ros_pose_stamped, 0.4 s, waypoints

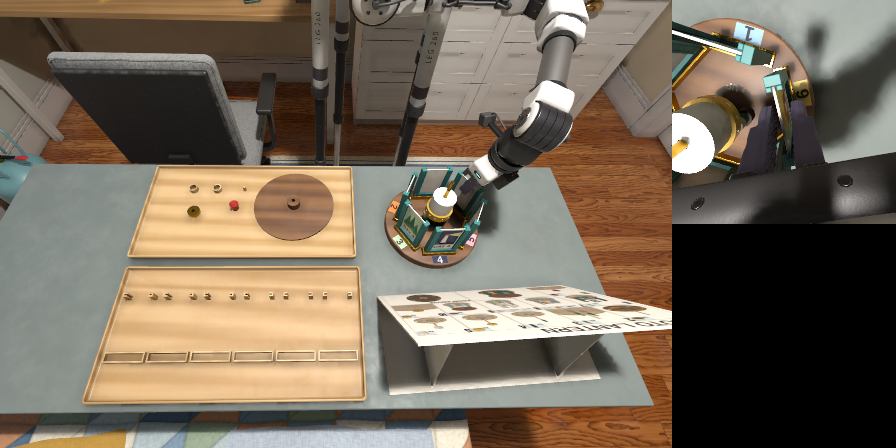R 498 302 916, -16 -17 -97, -74 68 0, 14. Base. Camera 1018 111 1509, -50 -11 -86, -25 97 2
pose: {position: {x: 0.4981, y: 0.3017, z: 0.9156}, orientation: {x: 0.400, y: -0.909, z: 0.048, w: 0.110}}
gripper: {position: 0.0142}
base: {forward: 0.0000, left: 0.0000, turn_left: 0.000}

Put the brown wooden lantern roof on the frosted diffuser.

pose: {position: {x: 0.4982, y: 0.3014, z: 0.9365}, orientation: {x: 0.400, y: -0.909, z: 0.048, w: 0.109}}
